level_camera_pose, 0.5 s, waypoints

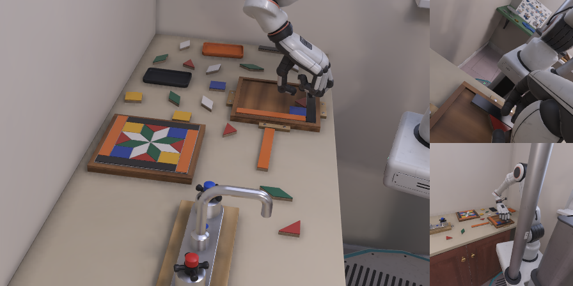R 285 735 1405, 0 100 2, 99 0 -13, 15, tips 24 41 154, 25 92 157, 9 62 105, -14 57 94, -31 56 84. Base. Camera 768, 4 54 84, 100 -7 0
R571684601500600502599500487015t500500500i500500500m500500500r500500500l500500500 B500500500

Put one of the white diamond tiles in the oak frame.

R572677623500600502599500487015r500500499
